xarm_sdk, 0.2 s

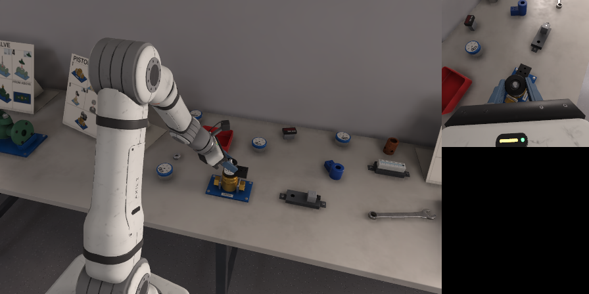R 568 -32 124, 41 -47 -78, -75 -66 1, 42. Base. Camera -113 -298 849, 68 30 -67, 41 -91 1
arm.set_servo_cartesian([567.7, -31.8, 123.9, 179.5, -38.4, -48.1])
arm.set_gripper_position(325)
base.move(0.0, 0.0, 0.0)

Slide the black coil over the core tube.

arm.set_servo_cartesian([567.8, -31.8, 123.7, 179.8, -38.0, -48.3])
arm.set_gripper_position(464)
base.move(0.2, 0.0, 0.0)
